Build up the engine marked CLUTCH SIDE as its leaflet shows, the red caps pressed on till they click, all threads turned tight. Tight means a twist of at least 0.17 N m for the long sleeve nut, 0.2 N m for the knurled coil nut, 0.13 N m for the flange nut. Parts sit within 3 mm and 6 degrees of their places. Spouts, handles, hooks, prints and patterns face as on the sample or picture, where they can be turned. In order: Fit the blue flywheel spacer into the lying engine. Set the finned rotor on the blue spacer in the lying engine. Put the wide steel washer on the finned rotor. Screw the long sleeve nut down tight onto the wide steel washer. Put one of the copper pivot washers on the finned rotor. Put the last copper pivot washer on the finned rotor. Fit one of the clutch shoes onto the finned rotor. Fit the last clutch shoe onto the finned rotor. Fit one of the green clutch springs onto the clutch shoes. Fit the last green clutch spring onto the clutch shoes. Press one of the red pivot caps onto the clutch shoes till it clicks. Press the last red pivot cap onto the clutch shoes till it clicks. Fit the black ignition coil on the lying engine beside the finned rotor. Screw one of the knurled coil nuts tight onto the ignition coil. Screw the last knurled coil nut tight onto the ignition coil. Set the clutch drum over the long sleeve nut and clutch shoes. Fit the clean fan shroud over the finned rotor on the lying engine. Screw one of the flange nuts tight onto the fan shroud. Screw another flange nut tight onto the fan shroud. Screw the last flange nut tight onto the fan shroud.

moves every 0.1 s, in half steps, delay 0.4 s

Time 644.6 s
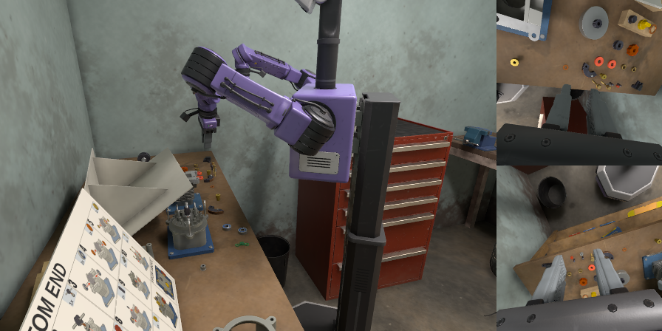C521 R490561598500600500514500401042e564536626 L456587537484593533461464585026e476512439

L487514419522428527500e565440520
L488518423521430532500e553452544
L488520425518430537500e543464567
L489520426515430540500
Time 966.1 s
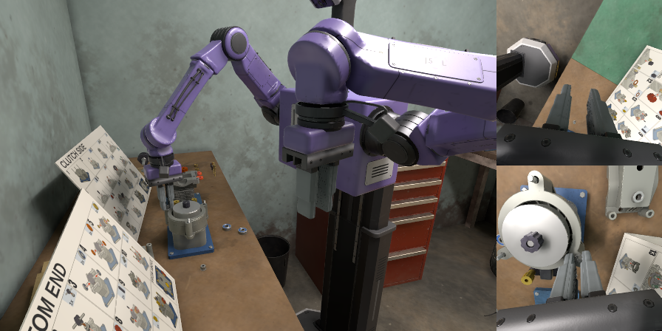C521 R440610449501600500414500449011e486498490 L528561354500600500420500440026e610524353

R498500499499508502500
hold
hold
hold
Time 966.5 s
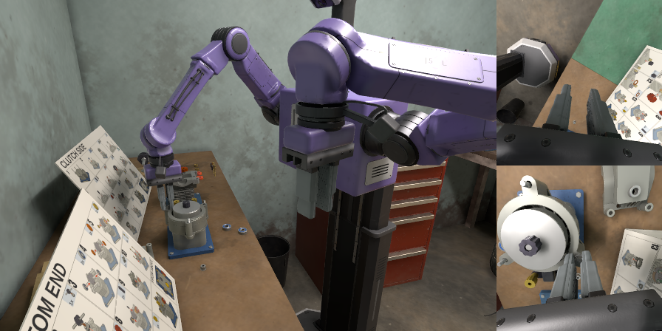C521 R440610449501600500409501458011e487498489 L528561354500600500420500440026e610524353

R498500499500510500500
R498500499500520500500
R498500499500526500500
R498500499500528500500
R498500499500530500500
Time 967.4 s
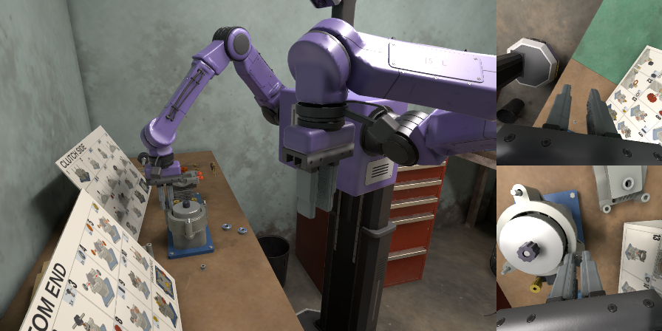C521 R440610449501600500404501473011e488498487 L528561354500600500420500440026e610524353

hold
hold
R498500499500502500510
R498500499500502500506
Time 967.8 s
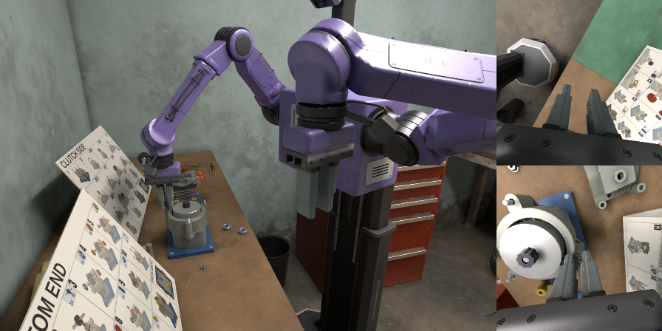C521 R440610449501600501402501482012e489498486 L528561354500600500420500440026e610524353

hold
hold
hold
hold
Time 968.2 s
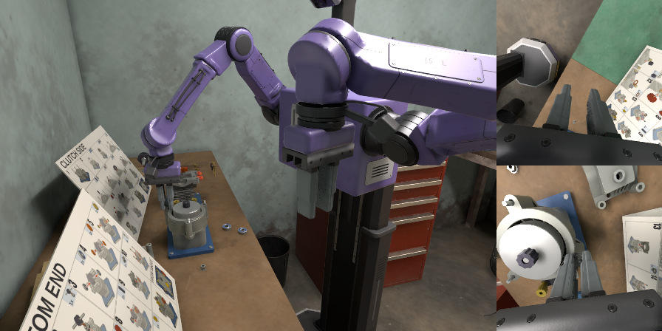C521 R440609449500600500401500483022e489498486 L528561354500600500420500440026e610524353

R500480504500496500500
R496460514500490500500
R489454543500466500500
R484464575500442500506
R477490601500420500500
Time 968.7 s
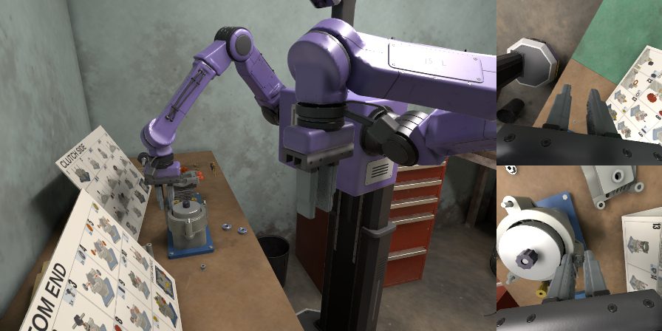C521 R440610449500600500401500483018e489498486 L528561354500600500420500440026e610524353

R474518609500410500500
R477552597500408500500e441514583
R481578575500412500500
R488598549501430498500
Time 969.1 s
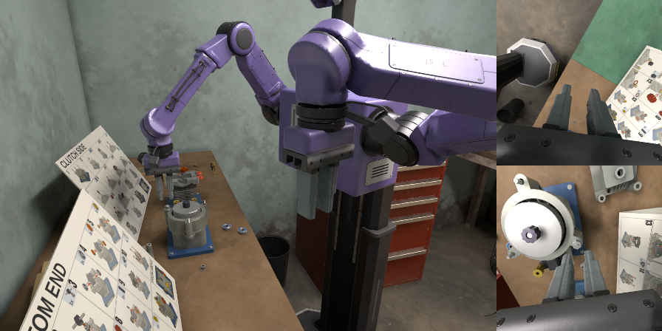C521 R438603457500600500408500461024e488492497 L528561354500600500420500440026e610524353

R494604529501452498500
R499592513500476500500
R500572504
R500542500
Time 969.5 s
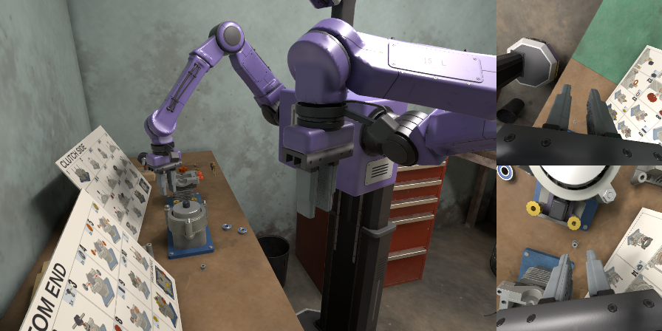C521 R434610472500600500437500422024e481494508 L528561354500600500420500440026e610524353

R500518500
hold
hold
R502518501502498501500
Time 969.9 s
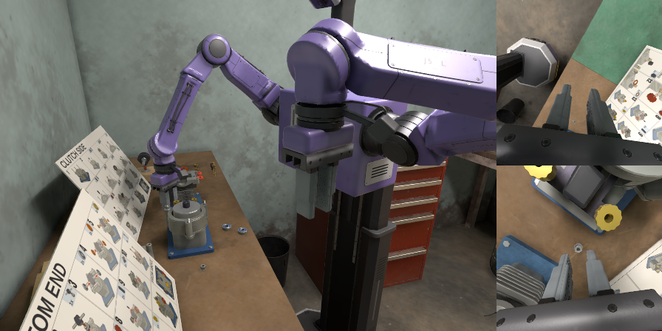C521 R433628476501600500455500411024e471505507 L527561354500600500420500440026e610524353

R503534502
R503544502
R502536501
R500524500
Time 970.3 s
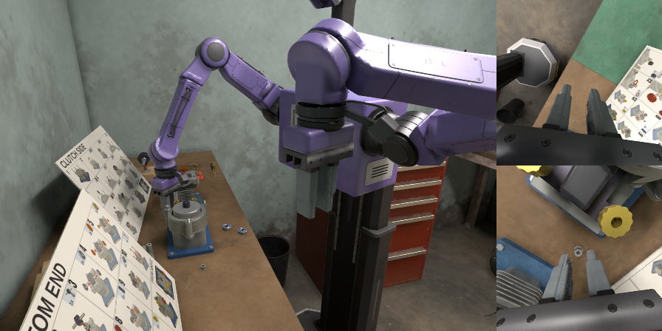C521 R433629476500600500455500411024e470505506 L528561354500600500420500440026e610524353

hold
R500502500
hold
R500498500500500500476
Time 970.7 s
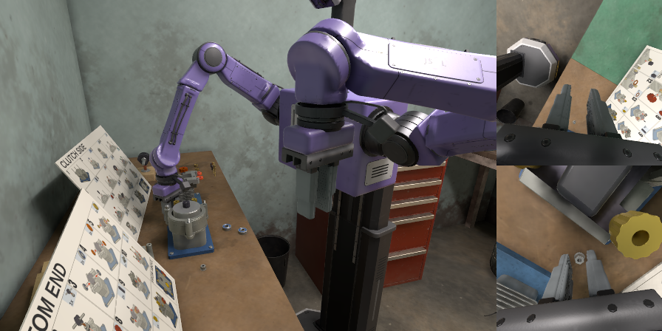C521 R434636477500600501456501410024e468509503 L527561354500600500420500440026e610524353

hold
hold
hold
hold
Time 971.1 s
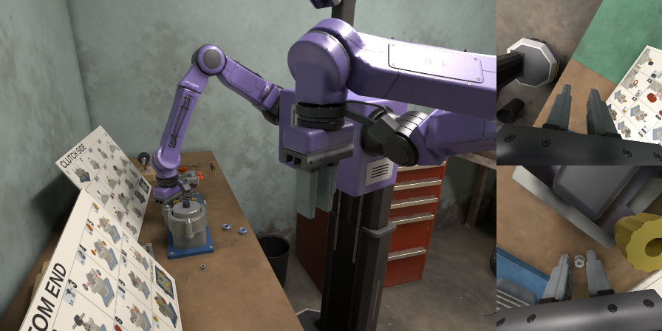C521 R434636477500600501456501410012e468510503 L528561354500600500420500440026e610524353

hold
R502476501
R502450501
R500412500500496500500e533444537
R503392499500488500500
R504394498500460500500
R509412496500428500500
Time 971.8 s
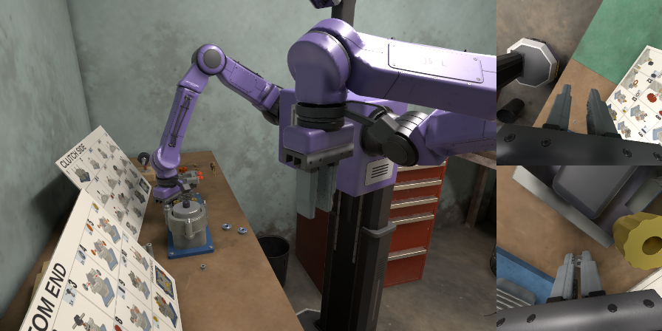C521 R434634476500600500456500410011e469507504 L527561354500600500420500440026e610524353

R510438495501404498500
R511458493501396498500
R511468493501394498500e488508561
R511472493500394500500e488512561
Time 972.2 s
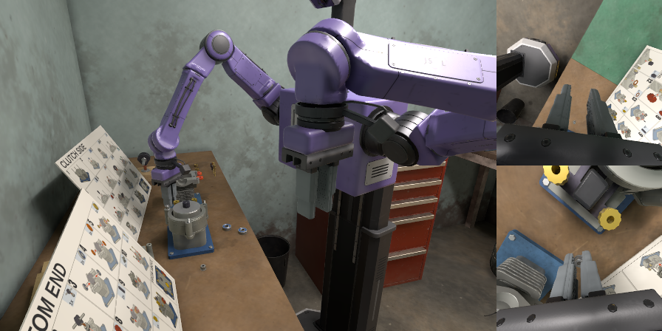C521 R434619476499600500463500407011e475499511 L528561354500600500420500440026e610524353

R514472492500394500500e487516558
R515476491500394500500e487518551
R519478488500392500500e486520545
R521482485500392500500e484522540
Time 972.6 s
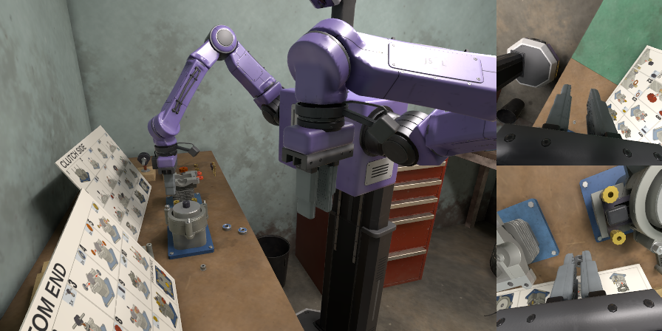C521 R436609475500600500523500403011e476496521 L528561354500600500420500440026e610524353

R524486484500392500500e484524537
R526486485500394500500e483528534
R526488485501394498500e482530529
R526490485501394498500e482530524
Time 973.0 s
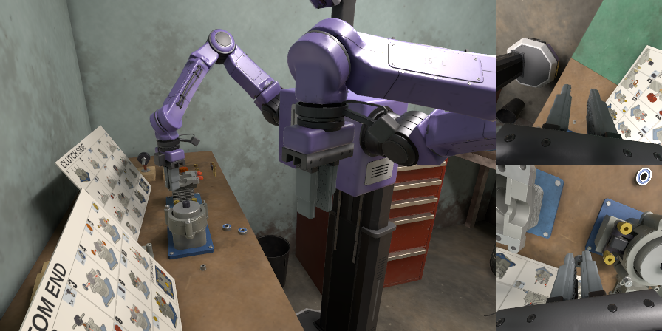C521 R439605473500600500583500444011e473500533 L528561354500600500420500440026e610524353

R527494484500392500500e483530520
R528498482500394500500e482530517
R528498482500394500500e482530514
R528498482500394500500e481530512
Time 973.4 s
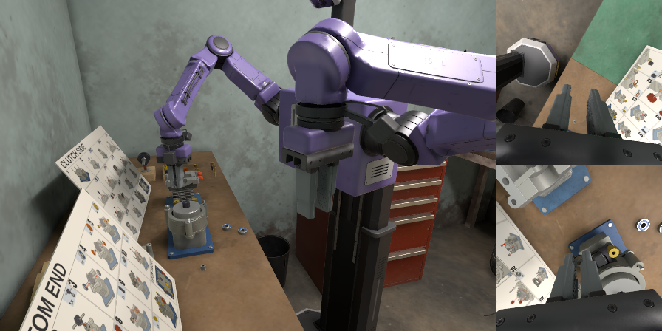C521 R444602471500600500600500506011e470505538 L528561354500600500420500440026e610524353

R530498483498392499500
R528500485500392500500
R527500484500392500500
R527500484500394500500e486528500
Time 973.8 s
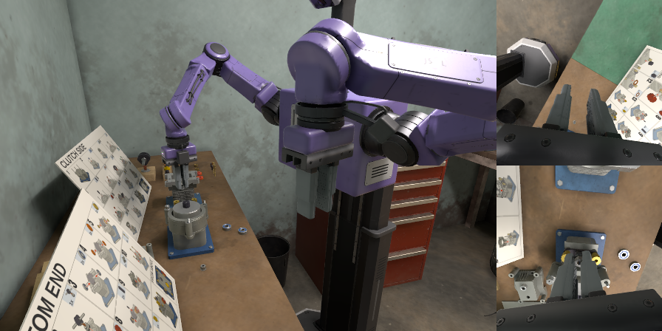C521 R448601467500600500575500566011e467510541 L528561354500600500420500440026e610524353

R528498482498394499500e486530500
R530498483498394499500e486528500
R528498482500392500500e486524496
R528500485500392500500e485524493
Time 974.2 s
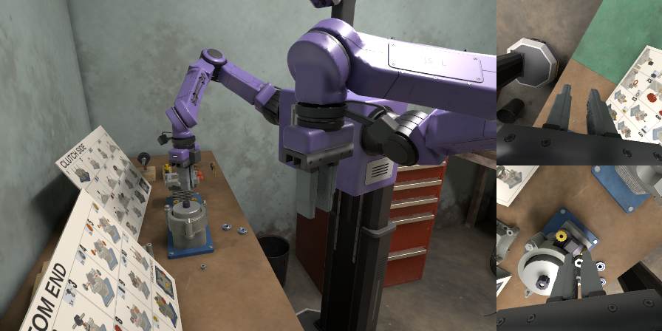C521 R453601465500600500518500598011e464515541 L528561354500600500420500440026e610524353

R530500483500392500500e486524491
R528498482500394500500e486522491
R527498484500394500500e488522490
R526498485498400499500e490520489
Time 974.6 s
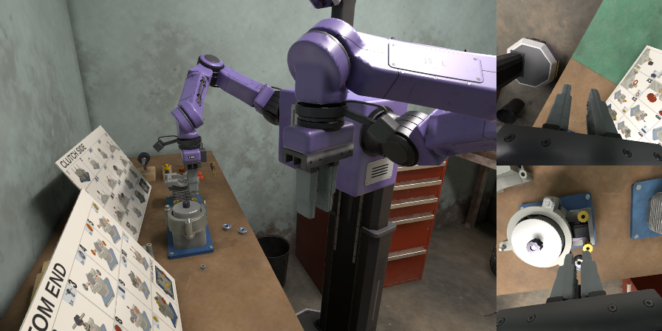C521 R458601461500600500455500589011e461520541 L528561354500600500420500440026e610524353

R522500488498414499500e492518490
R518500490500434500500e493514489
R511500493500460500500
hold
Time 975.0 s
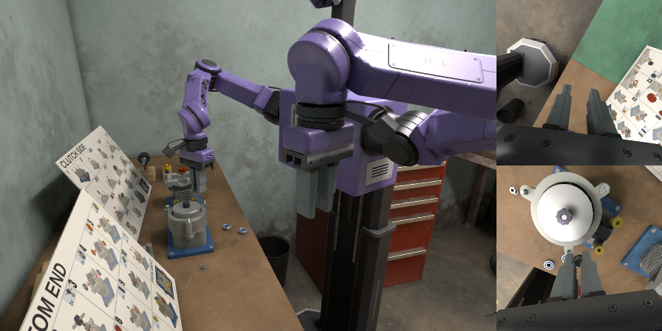C521 R463601458499600500410499543011e459523539 L528561354500600500420500440026e610524353

hold
hold
R499508502
R498518503
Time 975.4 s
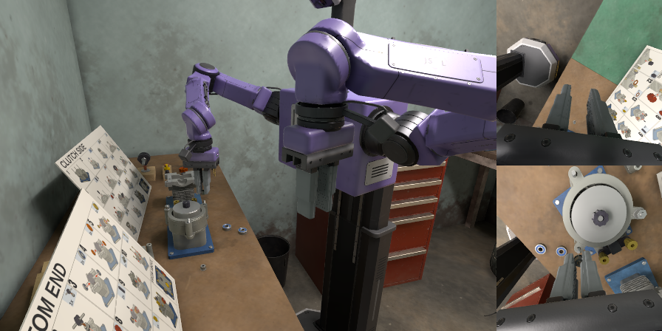C521 R466601457500600500400500507011e458525538 L528561354500600500420500440026e610524353

R499524502
R501526503
R500524500
R500522500
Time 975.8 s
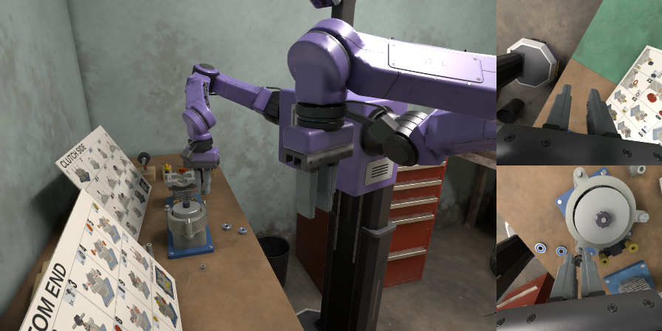C521 R466601457500600500400500506011e458525538 L528561354500600500420500440026e610524353

R500520500
R500520500
hold
hold
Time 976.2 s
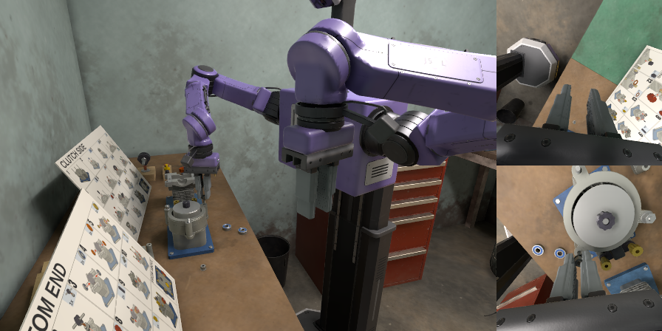C521 R466606457500600500400500506011e457527537 L528561354500600500420500440026e610524353

R501506503
hold
hold
R501506503501544498500
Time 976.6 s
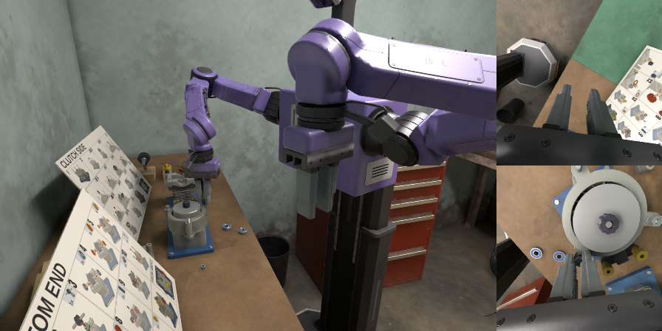C521 R466608457500600500400500506011e457528537 L528561354500600500420500440026e610524353

R501506503501588498500e505482492
R501506503501622498500
R501504503500630500500
R501504503502632501500e511464486
R501504503503634499500
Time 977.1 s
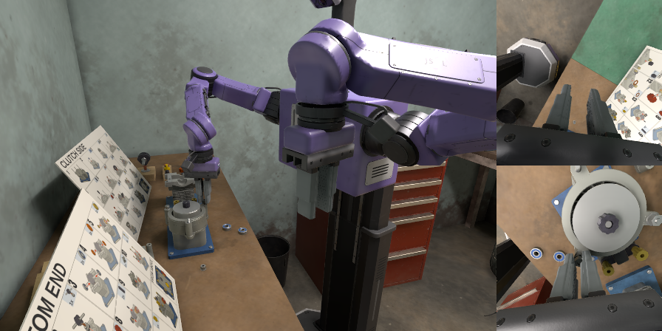C521 R466608457500600500402500519011e457526536 L528561354500600500420500440026e610524353

R501504503501634498500
R501504503500634500500e518458478
R501504503500632500500
R501504503501632498500
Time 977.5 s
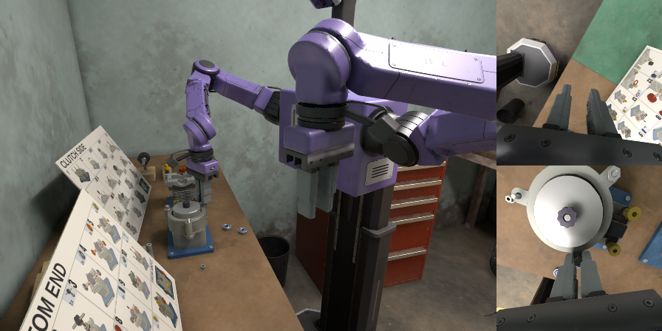C521 R466609457500600500443500582011e459520534 L528561354500600500420500440026e610524353

R502504501501632498500e525456471
R502504501501634498500
R502504501500634500500e530454467
R502504501500634500500
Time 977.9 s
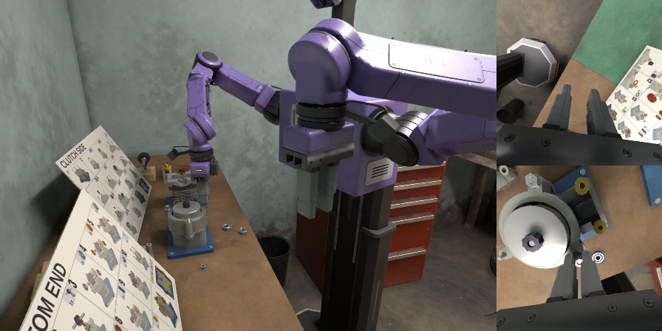C521 R466609457500600499520501598011e463513530 L528561354500600500420500440026e610524353

R502504501501632498500
R500504500501632498500e542454456
R500504500501632498500
R500504500500634500500e547460452
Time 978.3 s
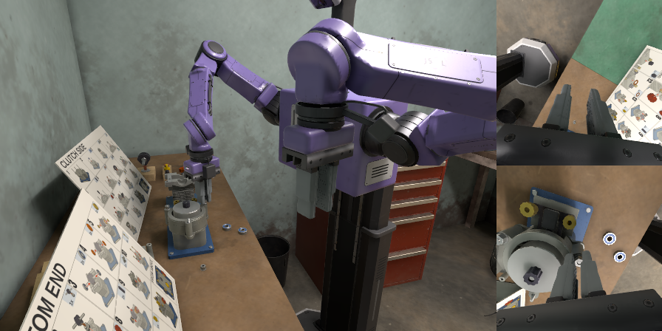C521 R466609457500600499579501562011e467506527 L528561354500600500420500440026e610524353

R499504502500634500500
R499504502500634500500
R499504502501632498500
R499502502502632501500e553474446
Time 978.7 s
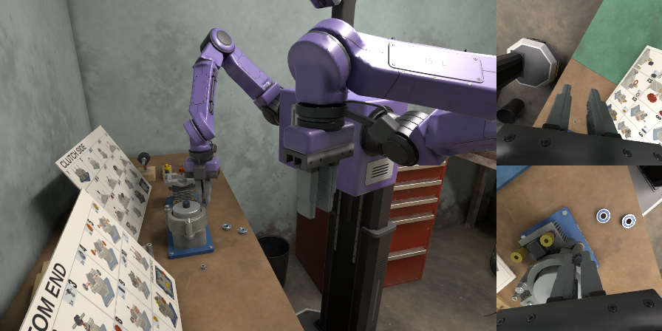C521 R466609457500600500597500477011e476496517 L528561354500600500420500440026e610524353

R499502502502632501500
R499502502502634501500
R499502502500632500500
R499502502500632500500
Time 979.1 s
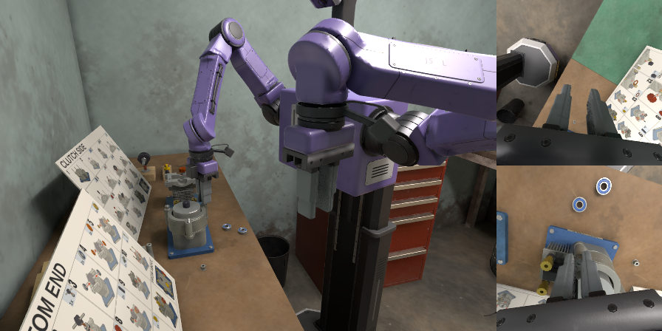C521 R466609457500600500559500419011e483491511 L528561354500600500420500440026e610524353

R499502502500632500500
R499502502502632501500
R499502502502632501500e549502455
R499502502502632501500e540504463
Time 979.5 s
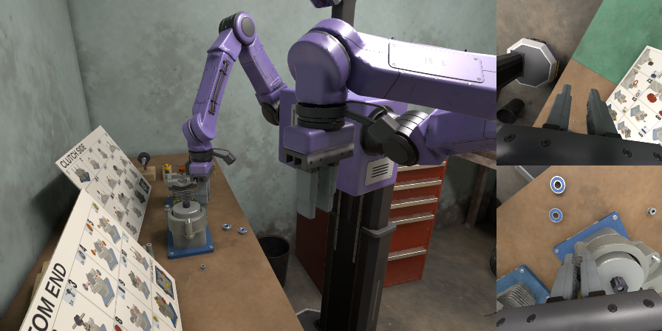C521 R466609457500600500473500404011e495488500 L528561354500600500420500440026e610524353

R499502502500632500500e534504469
R499502502500624500500
R499502502502588501500 L499500502
hold
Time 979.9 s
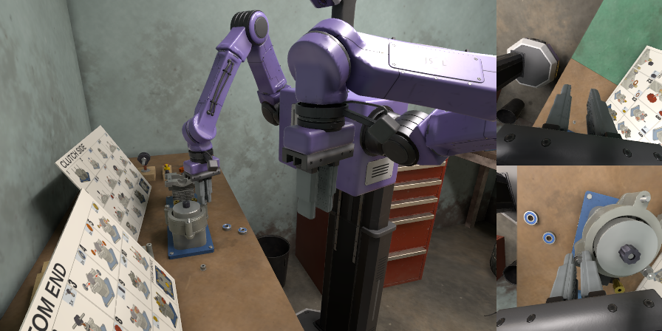C521 R466609457500600500417500444011e502487494 L528561354500600500420500440026e610524353

hold
R499502502500502500500
hold
R501502503500500500510
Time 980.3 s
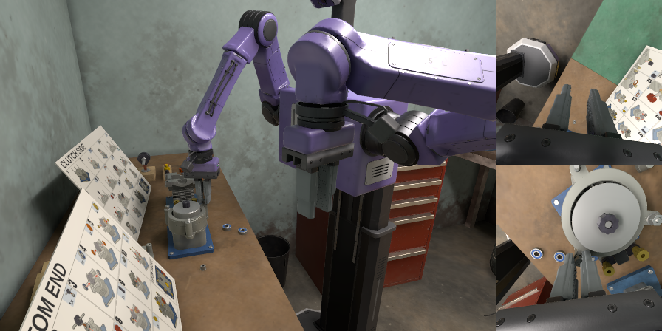C521 R466609457500600500401500513011e508488489 L528561354500600500420500440026e610524353

R501502503500498500506
R499500502500492500500
R500498500500456500500
R500498500500414500500e466494531
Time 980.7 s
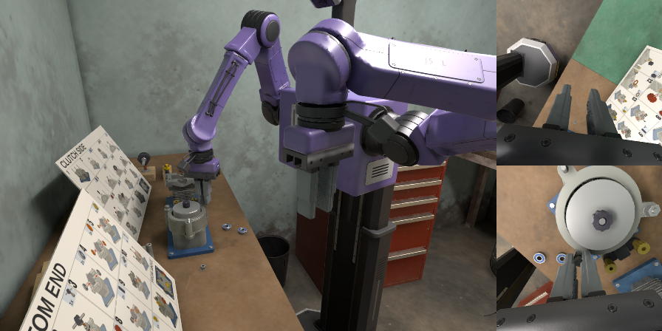C521 R466609457500600500402500520016e508488488 L528561354500600500420500440026e610524353

R501500498500384500500
R500500500500374500500
R500500500500372500500
R500500500500372500500e447502547
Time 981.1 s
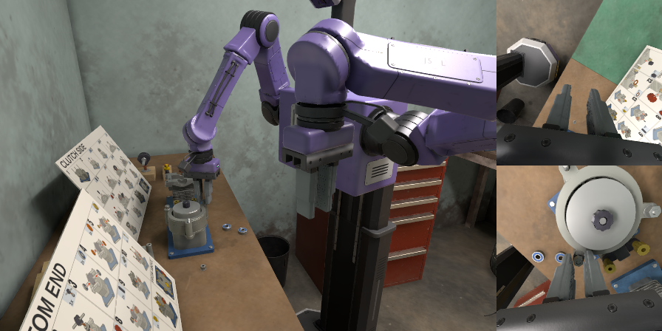C521 R466609457500600500400500506017e506488490 L528561354500600500420500440026e610524353

R500500500500372500500
R500500500500372500500
R499500502500372500500
R500500500500374500500e447518550
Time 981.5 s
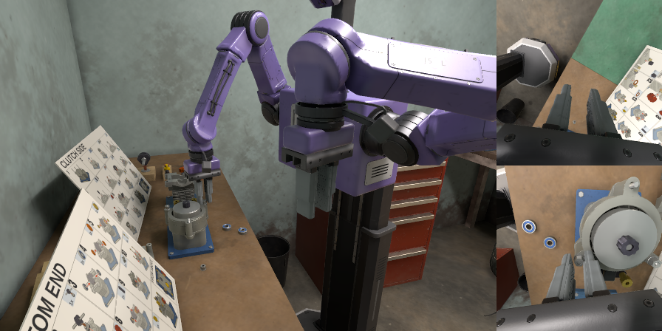C521 R466609457500600500424500435017e498487497 L527561354500600500420500440026e610524353

R500500500501374498500
R500500500500374500500
R499500502500372500500
R500500500500372500500e447532550
